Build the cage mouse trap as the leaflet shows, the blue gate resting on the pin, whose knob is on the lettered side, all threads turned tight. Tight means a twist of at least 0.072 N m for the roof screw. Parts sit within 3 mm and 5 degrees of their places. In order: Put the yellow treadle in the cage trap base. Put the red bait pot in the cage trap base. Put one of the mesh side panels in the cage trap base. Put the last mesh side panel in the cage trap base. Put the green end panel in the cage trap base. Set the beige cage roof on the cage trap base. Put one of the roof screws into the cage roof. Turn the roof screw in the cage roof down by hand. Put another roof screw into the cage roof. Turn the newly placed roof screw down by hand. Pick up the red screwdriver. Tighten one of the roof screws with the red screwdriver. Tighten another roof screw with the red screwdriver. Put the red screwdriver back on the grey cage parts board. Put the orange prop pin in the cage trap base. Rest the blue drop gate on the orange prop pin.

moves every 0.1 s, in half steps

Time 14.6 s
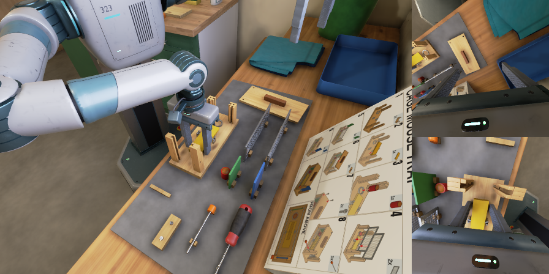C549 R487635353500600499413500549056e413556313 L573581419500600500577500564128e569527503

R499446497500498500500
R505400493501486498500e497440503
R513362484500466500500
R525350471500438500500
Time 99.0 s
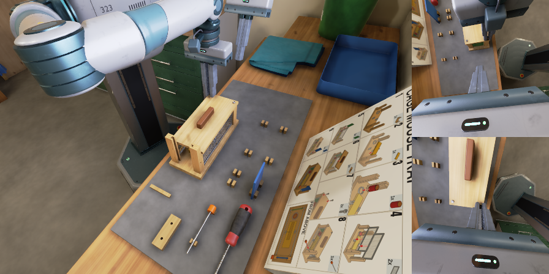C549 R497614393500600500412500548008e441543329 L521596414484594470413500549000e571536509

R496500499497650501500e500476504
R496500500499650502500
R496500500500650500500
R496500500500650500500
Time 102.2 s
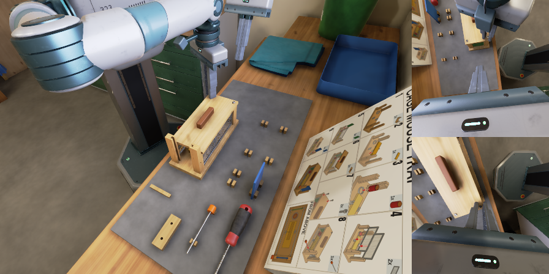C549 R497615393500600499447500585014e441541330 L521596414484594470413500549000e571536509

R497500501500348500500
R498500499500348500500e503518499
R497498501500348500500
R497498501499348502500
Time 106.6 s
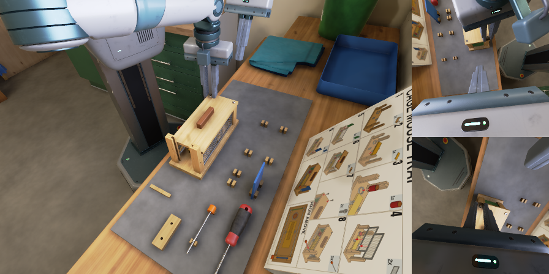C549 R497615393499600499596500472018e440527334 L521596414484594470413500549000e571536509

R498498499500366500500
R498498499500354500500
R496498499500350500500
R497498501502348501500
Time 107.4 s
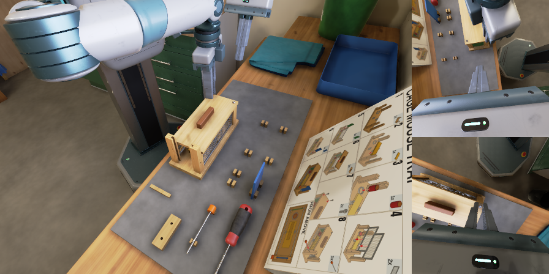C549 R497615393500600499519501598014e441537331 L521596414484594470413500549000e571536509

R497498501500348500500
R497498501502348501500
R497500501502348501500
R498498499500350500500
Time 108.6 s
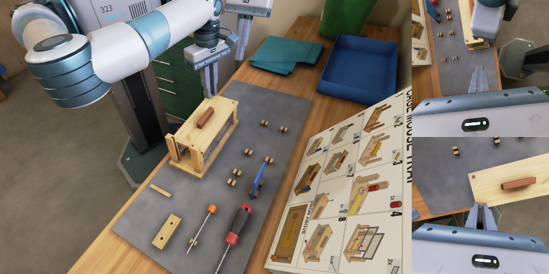C549 R497615393500600499423500436014e442549329 L521596414484594470413500549000e571536509

R497498501500348500500
R497498501500348500500
R496498500499354502500
R496500499499426502500
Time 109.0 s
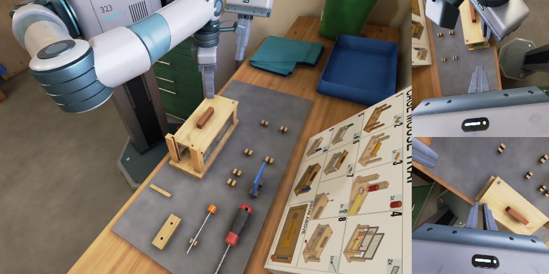C549 R497615393500600500497500400014e442551329 L521596414484594470413500549000e571536509

R497500501500518500486
R497498501500598500500e498490499
R497498501498636499500
R497498501498648499500
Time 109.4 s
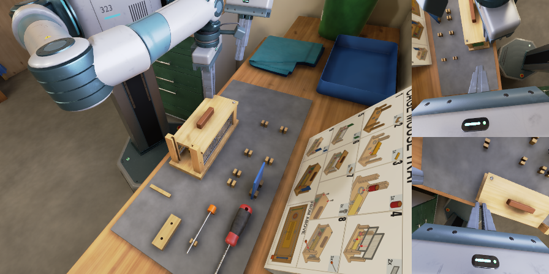C549 R497615393499600500461499408008e442550329 L521596414484594470413500549000e571536509

R497498501498650499500
R497498501501652498500
R497498501501652498500e497480501
R497498501501652498500
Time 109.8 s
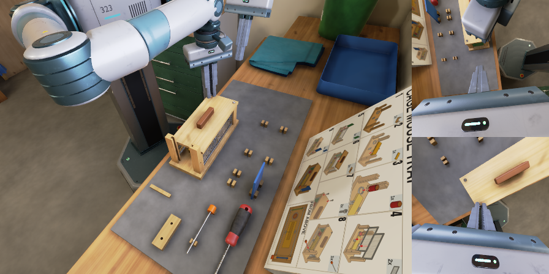C549 R497615393500600500405500469008e442548329 L521596414484594470413500549000e571536509

R497498501500652500500
R497498501500652500500
R497498501500652500500
R497498501498652499500
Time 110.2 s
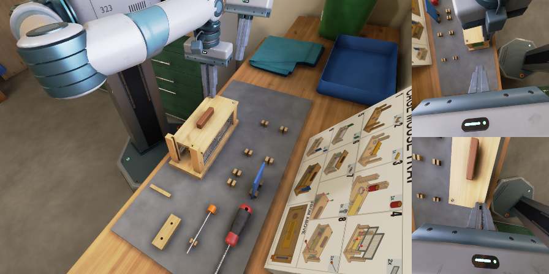C549 R497615393500600500414500551008e441544330 L521596414484594470413500549000e571536509

R497498501498652499500
R497498501498652499500
R497498501500650500500e497472503
R497498501501650498500
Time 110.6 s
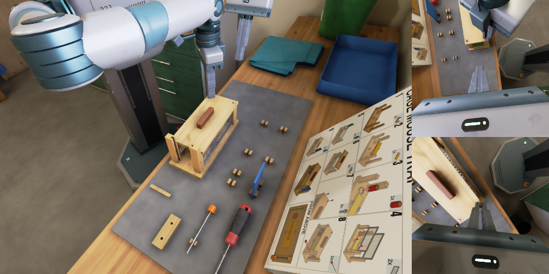C549 R497615393500600500482500598008e441541330 L521596414484594470413500549000e571536509

R497498501500652500500
R497498501498652499500
R497498501498652499500
R497498501498652499500
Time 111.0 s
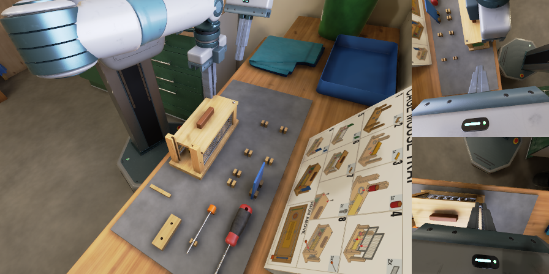C549 R497615393500600499554501584008e441536331 L521596414484594470413500549000e571536509

R497498501500652500500
R497498501500652500500
R497498501500652500500
R497498501500652500500
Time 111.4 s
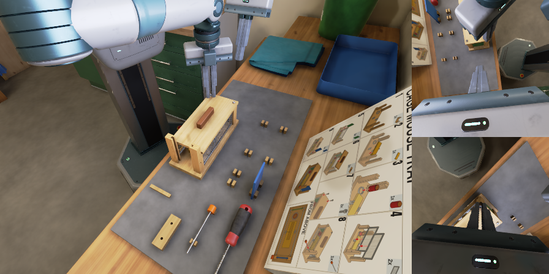C549 R497615393500600500600500504008e440532332 L521596414484594470413500549000e571536509

R497498501500622500500
R497498501500576500500
hold
hold
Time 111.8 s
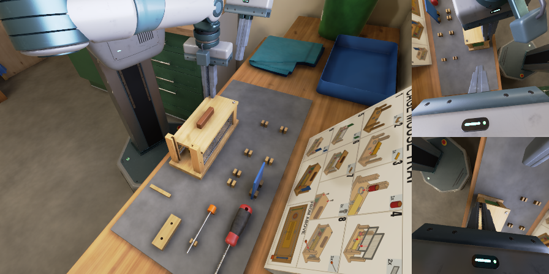C549 R497615393500600500592500462008e440529333 L521596414484594470413500549000e571536509

hold
hold
R497498501500452500510
R497498501500406500506e502518494
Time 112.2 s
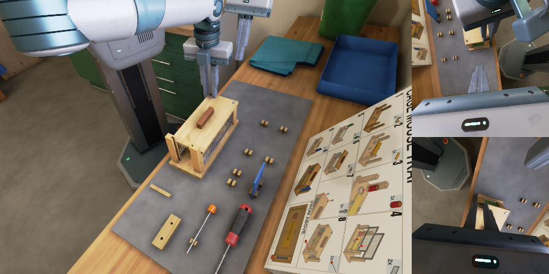C549 R497615393500600500594500465018e440529333 L521596414484594470413500549000e571536509

R498498499500366500500
R496498499500354500500
R496500499500350500500
R497498501500348500500
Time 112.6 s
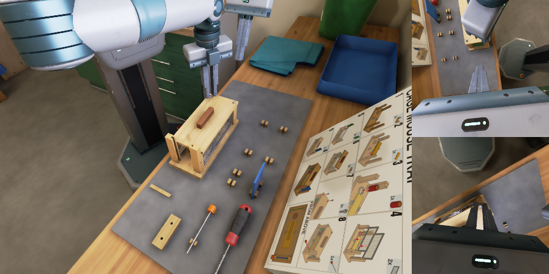C549 R497615392500600500587500550014e440533332 L521596414484594470413500549000e571535509

R497500501500348500500
R497498501500348500500
R497498501500348500500
R496498499500348500500e499524493
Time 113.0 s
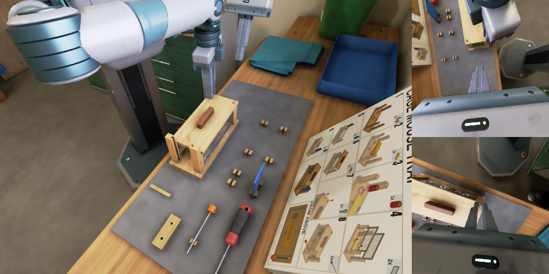C549 R497615393500600499519501598014e441538330 L521596414484594470413500549000e571535509

R498498499500348500500
R496498499500350500500
R497498501500350500500
R497498501500350500500
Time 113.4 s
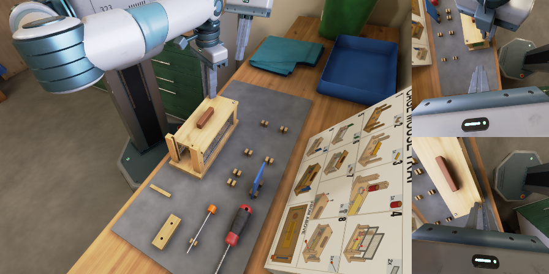C549 R497615393500600499439501579014e441542330 L521596414484594470413500549000e571536509

R497500501500348500500
R497498501502348501500e503520499
R497498501500348500500
R496498499500348500500
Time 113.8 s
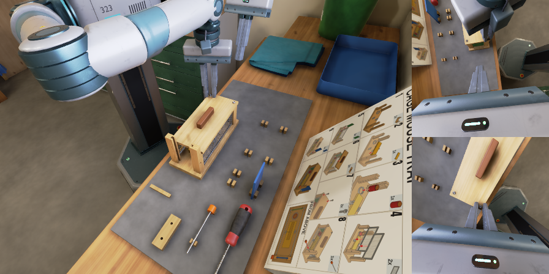C549 R497615393500600500400500505014e441545329 L521596414484594470413500549000e571536509

R496500500500348500500
R498498499500348500500
R498498499500348500500
R498498499500348500500
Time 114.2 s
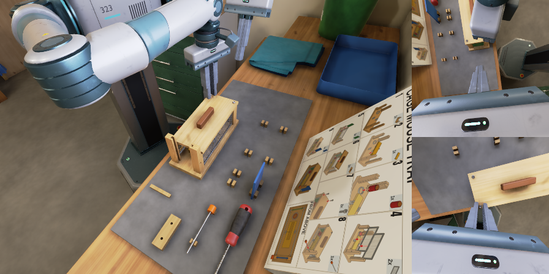C549 R497615392500600500431500428014e441549329 L521596414484594470413500549000e571536509

R497498501500348500500e504514501
R497498501500348500500
R497498501500356500500
R497500501500426500500
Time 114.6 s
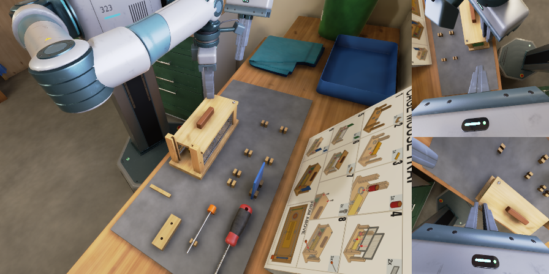C549 R497615393500600500506500400014e442551329 L521596414484594470413500549000e571535509

R497500501498518499486
R497498501498596499500
R497498501498636499500e501484503
R497498501500648500500
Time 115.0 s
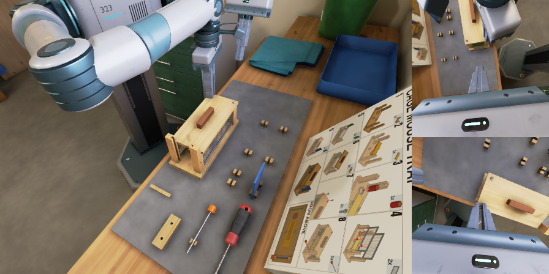C549 R497615393500600499461499408008e442551329 L521596414484594470413500549000e571535509

R497498501500652500500
R497498501500652500500
R497498501500652500500
R497498501500652500500e499482502
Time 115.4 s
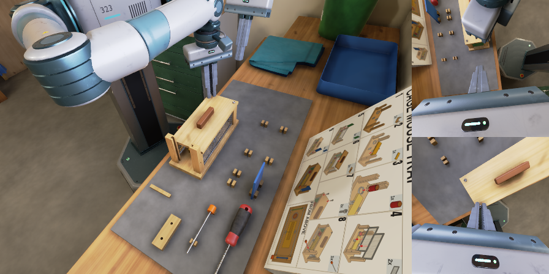C549 R497615393500600500405500469008e442548329 L521596414484594470413500549000e571536509

R497498501500652500500
R497498501500652500500
R497498501500652500500
R497498501498652499500
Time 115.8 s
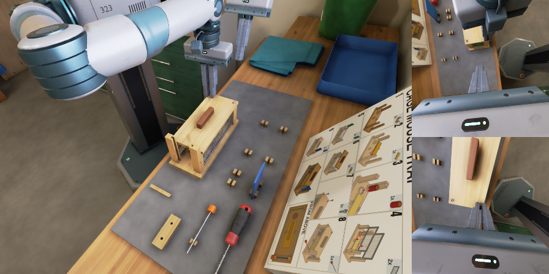C549 R497615393500600500409500542008e441545329 L521596414484594470413500549000e571536509

R497498501498652499500e500476504
R497498501498652499500
R497498501500652500500
R497498501500652500500
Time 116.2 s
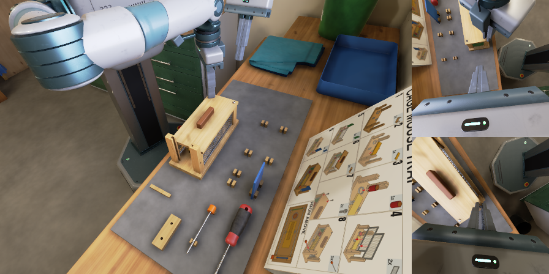C549 R497615393500600499472500596008e441541330 L521596414484594470413500549000e571535509

R497498501501652498500
R497498501498650499500e498470506
R497498501498650499500
R497498501500652500500
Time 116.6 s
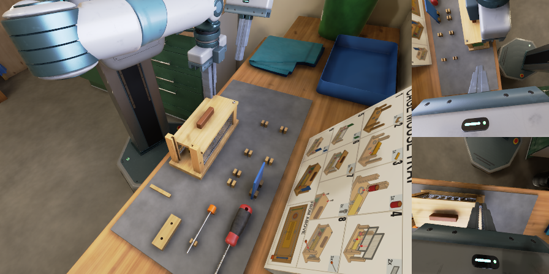C549 R497615393500600499562501578008e441536331 L521596414484594470413500549000e571536509

R497498501500652500500
R497498501500652500500
R497498501500652500500
R497498501500652500500
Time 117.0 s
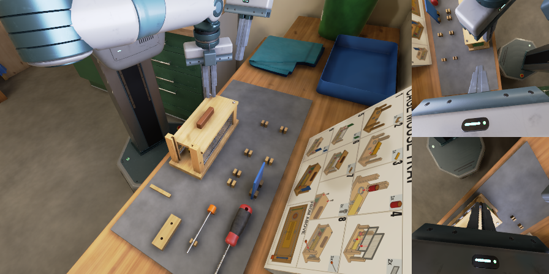C549 R497615393500600500600500504008e440532332 L521596414484594470413500549000e571536509

R497498501500622500500
R497498501500576500500
hold
hold
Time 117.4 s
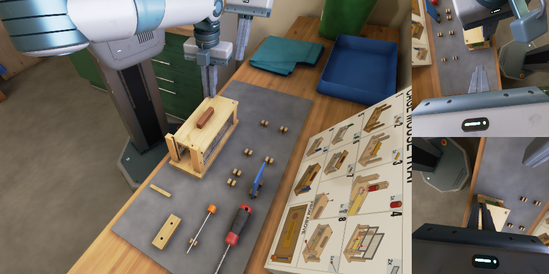C549 R497615393500600500592500461008e440529333 L521596414484594470413500549000e571536509

hold
hold
R497498501500452500510
R497498501500406500506
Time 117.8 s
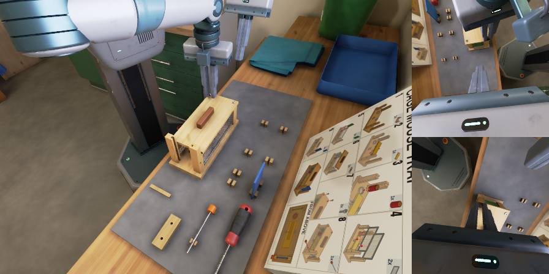C549 R497615393500600500596500472018e440529333 L521596414484594470413500549000e571536509

R496498499500366500500
R496498499500354500500
R496498499500350500500e501528492
R497498501500348500500
